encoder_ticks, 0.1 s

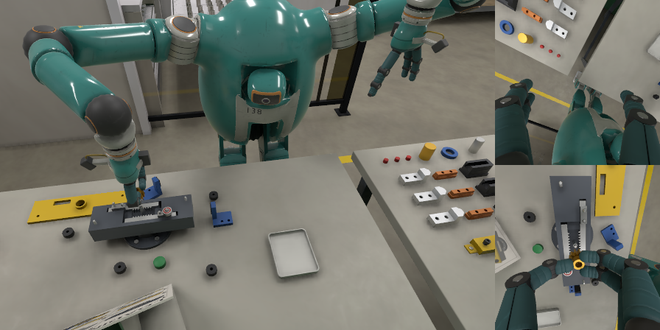R joints 86 88 -70 104 -77 93 36, 418 -374 995, -11 -2 -99, -99 0 11, 7, tips 0 -13 129, 12 10 130, -12 10 130. L joints 110 95 -60 128 -55 102 -2, 300 270 1152, 1 0 -100, 42 -91 1, 126, tips 0 75 145, 12 -74 147, -12 -74 147. Torso joints 470. Base. Camera 918 -227 1548, -70 15 -70, 19 98 2
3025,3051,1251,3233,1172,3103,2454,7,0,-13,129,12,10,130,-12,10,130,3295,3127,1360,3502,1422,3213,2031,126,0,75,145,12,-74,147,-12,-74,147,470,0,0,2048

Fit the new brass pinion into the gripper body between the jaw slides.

2994,3049,1241,3239,1151,3069,2455,0,0,-11,128,12,9,129,-12,8,130,3296,3127,1360,3502,1422,3214,2031,126,0,75,145,12,-74,147,-12,-74,147,470,0,0,2048
